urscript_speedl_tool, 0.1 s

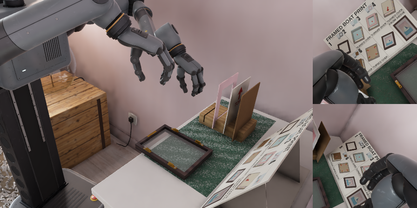R -4 299 618, 12 99 0, 99 -12 -11, 40, tips 17 19 124, 26 75 125, 6 75 125, -15 76 121. L 132 471 848, 13 99 -10, -71 17 69, 26, tips 17 -26 123, 25 -68 124, 6 -68 124, -13 -40 66. Base. Camera 666, 1 53 85, 100 -2 0

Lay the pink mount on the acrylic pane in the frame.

speedl(in_tool([0.000, 0.000, 0.000, 0.00, 0.00, 0.00]), a=5) # right
rq_move(149) # right
set_thumb([0.000, 0.000, 0.000]) # right
set_index([0.000, 0.000, 0.000]) # right
set_middle([0.000, 0.000, 0.000]) # right
set_ring([0.000, 0.000, 0.000]) # right
speedl(in_tool([-0.190, -0.076, -0.105, -0.24, 0.03, 0.02]), a=5) # left
rq_move(182) # left
set_thumb([0.000, 0.000, 0.000]) # left
set_index([0.000, 0.000, 0.000]) # left
set_middle([0.000, 0.000, 0.000]) # left
set_ring([0.000, 0.000, 0.000]) # left
set_base([0.000, 0.000, 0.00])
